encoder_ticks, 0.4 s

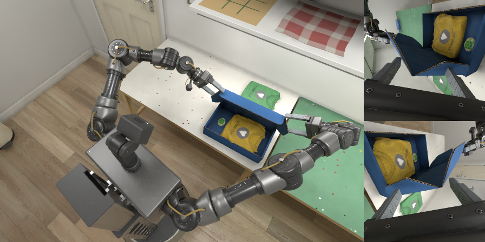R joints 113 30 -137 26 -29 109 -42, 657 -360 253, -9 86 -50, -16 48 86, 103. L joints 118 31 -105 100 -20 18 1, 585 -5 258, 23 -85 -48, 15 52 -84, 95. Torso joints 534. Base. Camera -6 -312 1060, 37 35 -86, 67 -74 -1
3329,2391,485,2340,1721,3289,1566,103,3391,2400,852,3186,1818,2250,2061,95,534,0,0,2048

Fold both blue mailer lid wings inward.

3342,2405,504,2400,1736,3251,1603,106,3390,2396,853,3176,1810,2260,2082,99,533,0,0,2048
